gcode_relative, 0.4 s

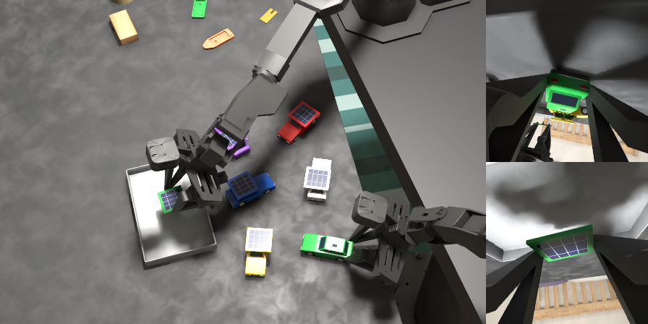R 608 -124 55, 61 0 -79, -5 100 -4, 44. L 334 55 22, 60 -35 -72, 51 86 1, 34. Camera 614 573 1209, -11 -53 -84, -96 28 -6

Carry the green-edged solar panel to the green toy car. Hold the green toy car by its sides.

T1 G91 G1 X-39.0 Y19.1 Z20.8 A-6.6 B11.9 C19.6 S33.9
T2 G91 G1 X-10.7 Y-8.8 Z0.1 A-0.1 B-0.1 C-5.6 S23.9
